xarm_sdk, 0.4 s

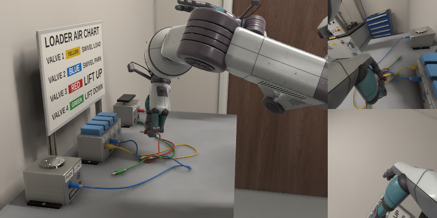R 653 -286 450, 71 70 13, 66 -71 23, 119, tips 21 -14 152, 30 130 154, 6 130 155. L 743 6 65, 22 5 -97, 49 -87 7, 0, tips 24 -46 132, 28 -70 135, 8 -56 79. Camera 485 1062 488, 19 -94 -30, -98 -20 0
right.set_servo_cartesian([652.9, -286.3, 449.6, 61.4, -74.5, 162.3])
right.set_gripper_position(850)
right.move_thumb(21.3, -13.6, 151.9)
right.move_index(30.0, 129.6, 153.6)
right.move_middle(5.7, 130.3, 154.5)
left.set_servo_cartesian([742.5, 5.7, 65.4, 176.2, -12.6, 30.1])
left.set_gripper_position(0)
left.move_thumb(24.3, -45.5, 132.3)
left.move_index(27.6, -70.1, 135.4)
left.move_middle(8.4, -55.7, 78.7)

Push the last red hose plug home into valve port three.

right.set_servo_cartesian([652.5, -286.3, 449.6, 61.3, -74.5, 162.5])
left.set_servo_cartesian([762.7, -5.0, 56.8, 188.8, -8.6, 16.2])
left.set_gripper_position(3)
left.move_thumb(28.6, -63.6, 122.5)
left.move_index(30.9, -51.3, 124.0)
left.move_middle(8.4, -55.7, 78.6)
